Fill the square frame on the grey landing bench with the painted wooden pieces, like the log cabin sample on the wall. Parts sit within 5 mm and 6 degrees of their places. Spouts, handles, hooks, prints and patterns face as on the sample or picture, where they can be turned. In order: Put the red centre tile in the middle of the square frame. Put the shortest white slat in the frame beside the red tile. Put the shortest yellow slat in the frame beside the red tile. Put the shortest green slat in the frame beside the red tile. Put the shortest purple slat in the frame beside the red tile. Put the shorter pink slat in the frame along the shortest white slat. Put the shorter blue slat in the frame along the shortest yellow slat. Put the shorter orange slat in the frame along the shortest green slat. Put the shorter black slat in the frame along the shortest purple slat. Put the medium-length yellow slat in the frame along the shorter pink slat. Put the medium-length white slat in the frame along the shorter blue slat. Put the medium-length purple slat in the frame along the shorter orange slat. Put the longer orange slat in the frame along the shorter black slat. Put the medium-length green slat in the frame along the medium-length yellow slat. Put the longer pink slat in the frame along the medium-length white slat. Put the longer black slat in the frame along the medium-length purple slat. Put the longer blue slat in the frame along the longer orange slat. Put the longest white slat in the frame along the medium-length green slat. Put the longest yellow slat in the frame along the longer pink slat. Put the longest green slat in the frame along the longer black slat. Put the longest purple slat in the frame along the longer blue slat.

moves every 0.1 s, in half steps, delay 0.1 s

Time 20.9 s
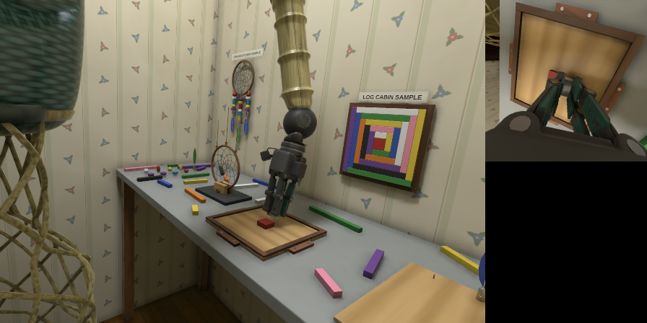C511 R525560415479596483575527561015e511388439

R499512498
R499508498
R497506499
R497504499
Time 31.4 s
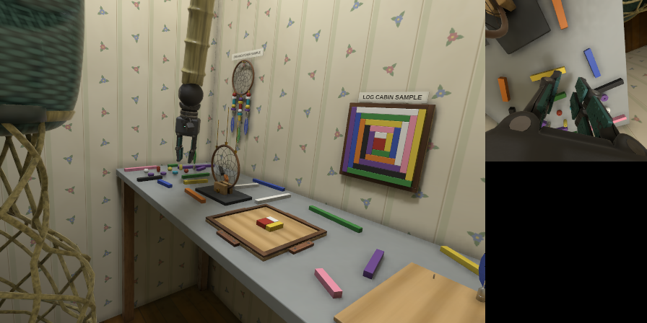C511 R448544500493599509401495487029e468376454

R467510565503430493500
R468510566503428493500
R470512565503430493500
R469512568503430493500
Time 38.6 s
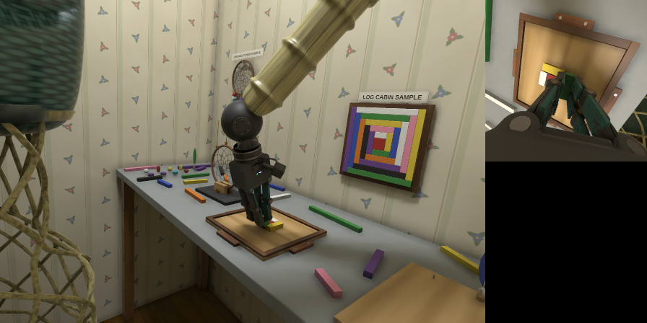C511 R515559402526594521426533441016e562405366

R501516509
R501510506501500502500
R502508503
R503506501
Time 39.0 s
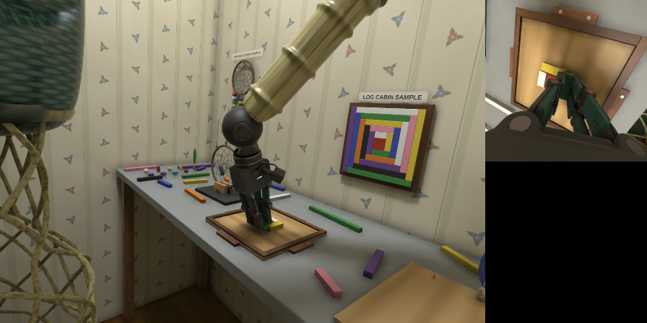C511 R515562403525594521426533442016e563407367

R501504502
R500502500500500500513
hold
hold
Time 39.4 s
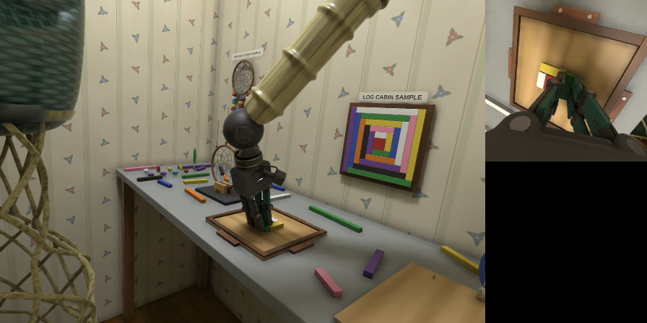C511 R515562403525594521426533442027e563408366

hold
R498496501
R499482503
R504464510
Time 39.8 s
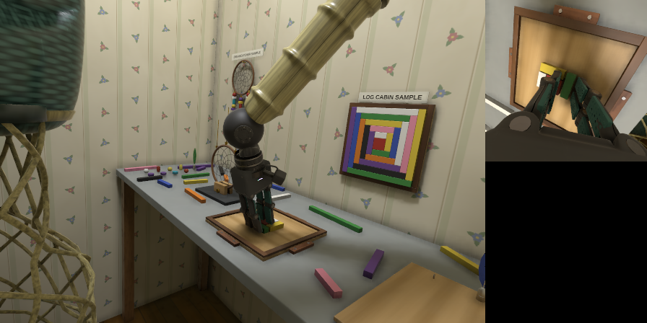C511 R515561403525594521426533442029e563406366

R518448541498504501500
R531440577498508504500e465410547
R532450607499514505500e457416571
R525466621500518507500e453438587
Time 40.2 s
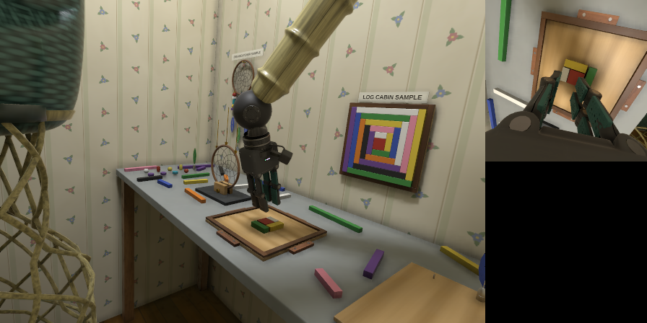C511 R521550418524595519422531446029e557390374

R518480630501520509500e450456598
R509486630501520509500
R500492631501522509500
R494496632502524511500
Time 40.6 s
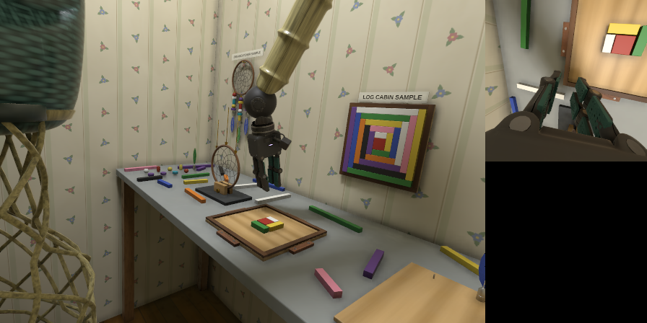C511 R523547446520597516412525459029e545383396

R488498629500526512500
R483500630499526510500
R478502628499526510500e438510587
R470504628499528510500e463532562
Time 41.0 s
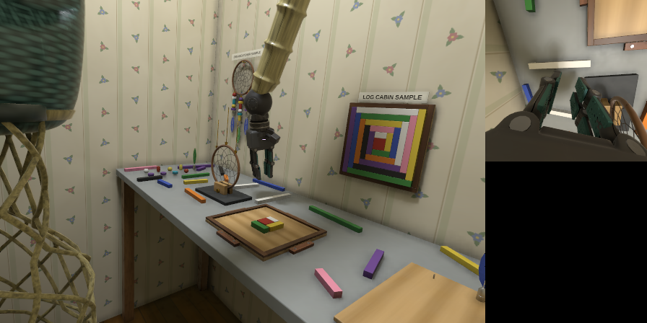C511 R519547474515598512404517477029e530382418

R467504626499528510500e482548546
R463506623499528510500e487556543
R457508622500528507500e481558546
R450508622500528507500e474566553
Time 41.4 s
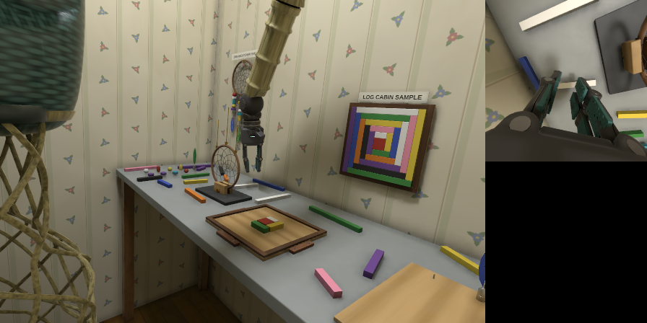C511 R511548501510599507401510497029e526394428

R444510619498526508500e465562554
R439512615498526508500e455566560
R434512611499526505500e448564560
R428514609499524505500
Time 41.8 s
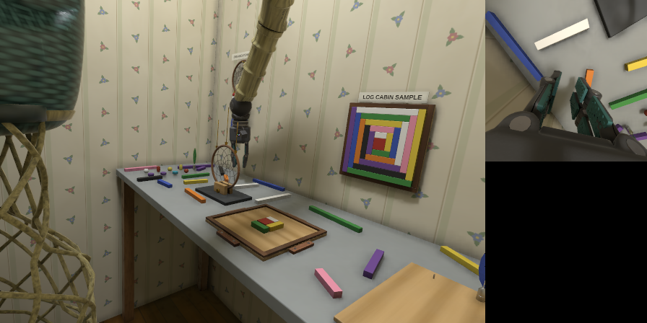C511 R498551526505600503402504517029e517409441

R421514605499522505500
R415516599499520505500e423568561
R411518592498518504500e419566552
R405520586499516503500e412568551
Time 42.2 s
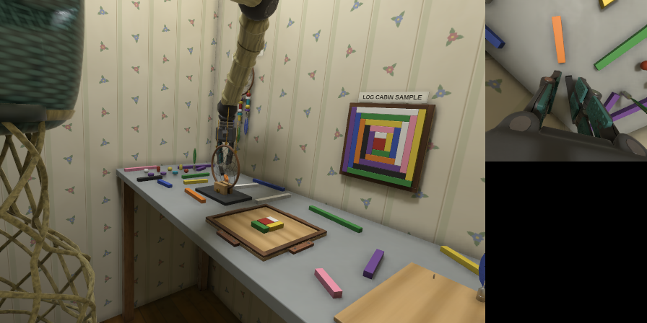C511 R480554548500600500405500532029e500424454

R403522576500510500500
R405522563
R426518540
R452514522e462526511
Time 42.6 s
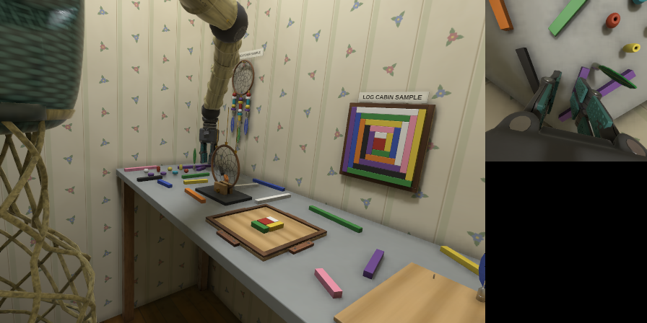C511 R460558561500600499407500536029e481436463

R481506507
hold
hold
hold
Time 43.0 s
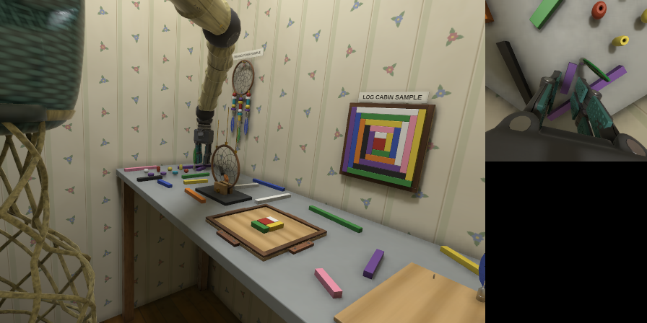C511 R458559562500600500407500536029e480437463

R500508500
R500516500501500502500
R498522501
R498520501
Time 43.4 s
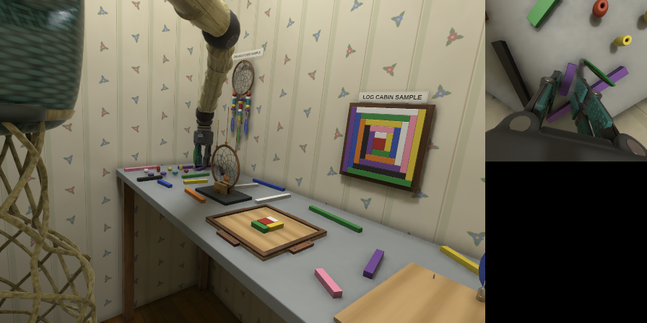C511 R458562563499600500407499536029e479440463

R497516499
R500510500502500499500
R500504500
R500502500500500500471
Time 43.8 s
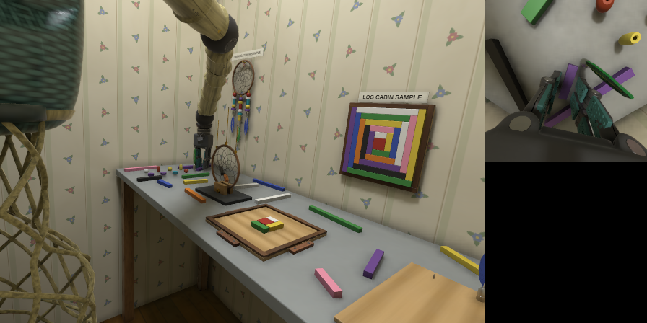C511 R457565563500600501407499536029e478442463

hold
hold
hold
R500496500
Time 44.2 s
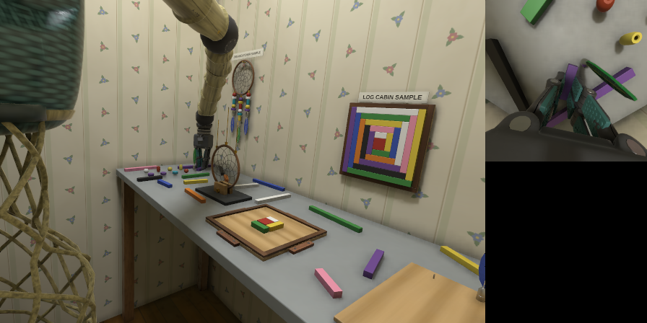C511 R457565563499600501407499536015e478442463

R501486497
R511476491
R548472459
R583472426
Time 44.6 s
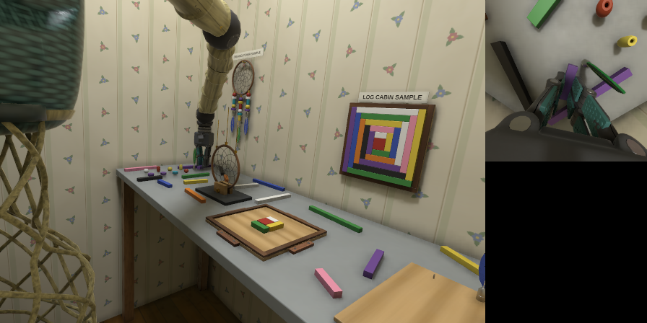C511 R461561559500600501407500536015e484435462

R598472412498502501500e604428455
R592474409497506499500e598438449
R585476408497508499500e581436453
R583478405495510499500e570434450
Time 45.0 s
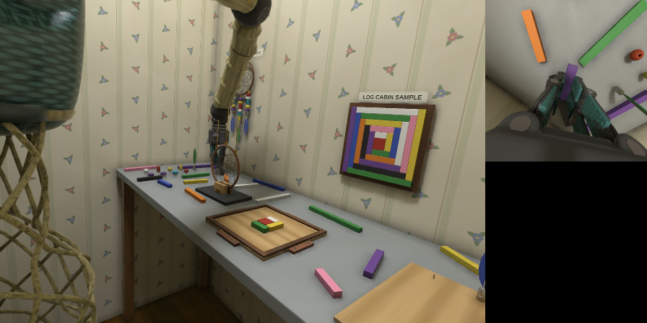C511 R481556540501600501408500539015e504419452

R581480402493514497500e561438451
R579484398492514495500e554440451
R576486398492514495500e548444452
R569488395492516495500e542446453
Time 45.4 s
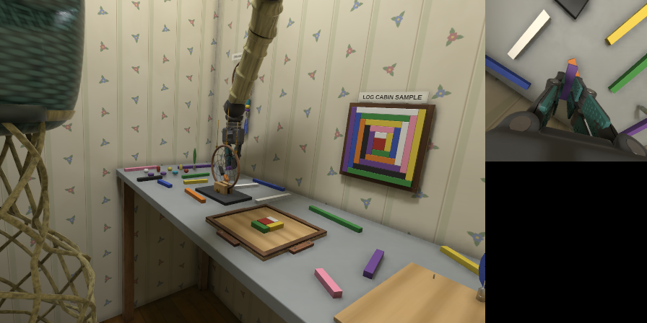C511 R498552519503600497412504548015e516406441

R564488390492518495500e536444455
R559490389493518493500e531448458
R554494385493516493500
R547498382493516493500
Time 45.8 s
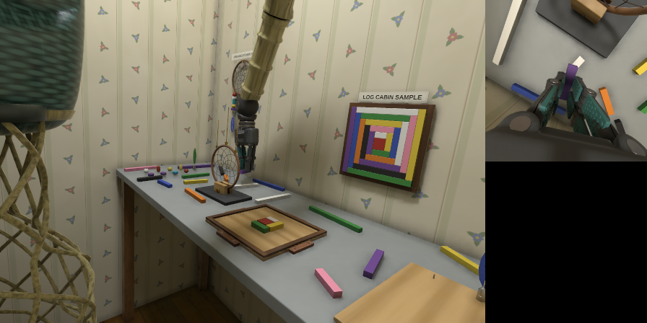C511 R511550495507599493419510558015e522394432

R542498381493518493500e512456469
R535500378493518493500
R529504375493516493500
R522506374493516493500e489464490
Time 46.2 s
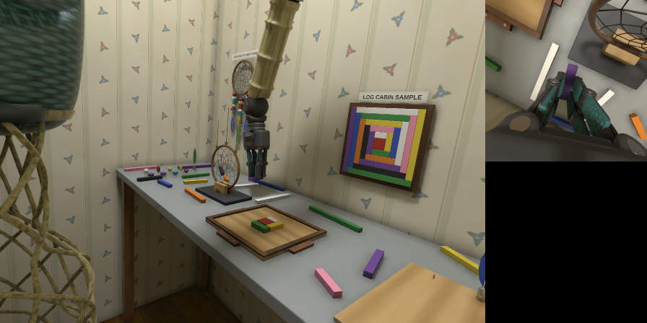C511 R518550472511599489427516566015e524387427

R513508375493514493500
R506512375494514494500
R497514376494512494500e451480535
R489516378494510494500e431494556
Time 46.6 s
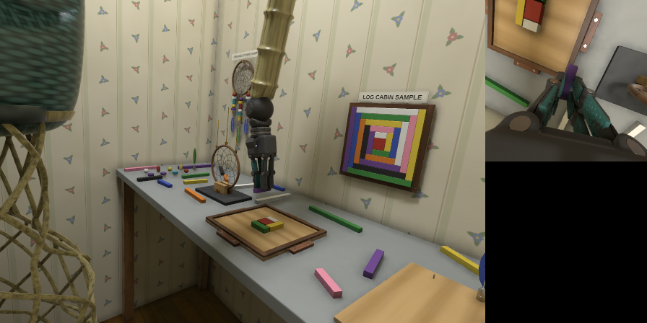C511 R520553442514598483436522574015e516378430

R486516396496508493500e414506571
R480516409495504496500e448516546
R479516424496502498500e524520493
R484516439e565518460
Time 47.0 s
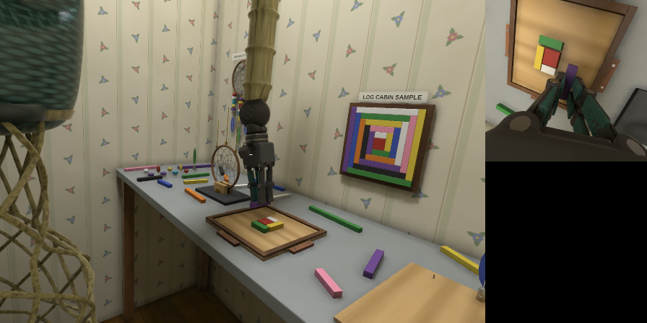C511 R516556422517597480439526575015e508380437

R491514459e553516468
Re524510485
R495500499
hold
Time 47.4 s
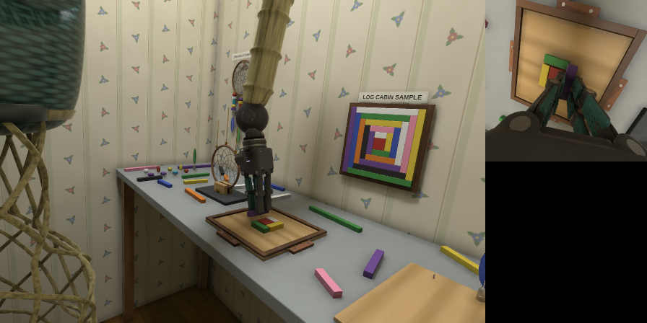C511 R516558417516597481440525576015e516382432

R499500498499500498500
R502500499
hold
R499500503
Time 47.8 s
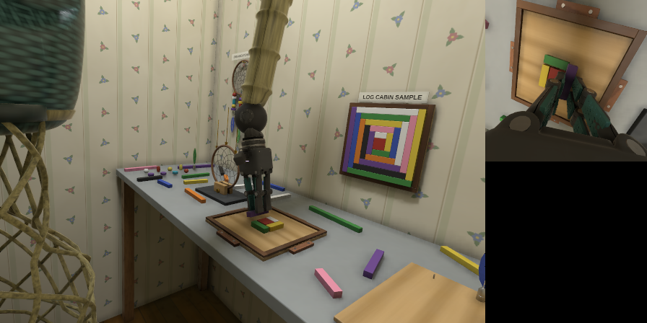C511 R515558417517596480440526575015e515383433

R499508503
R502516503501500502500
R504516502
R503510501
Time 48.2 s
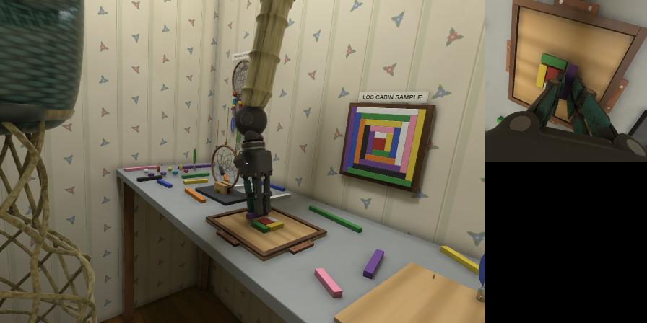C511 R516561417516597480440526576015e517385433

R502504499
R501502497
R502504496
R502504496
